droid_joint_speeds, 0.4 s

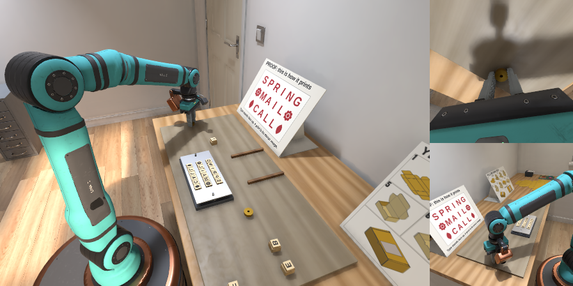R joints -55 0 112 0 68 -98, 385 469 848, 0 0 -100, -45 -89 0, 26. Camera 424 -503 1419, 6 81 -58, 100 -9 -2

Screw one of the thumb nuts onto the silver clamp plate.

[0.00, -0.02, -0.02, 0.00, 0.04, 0.00, 0.86]
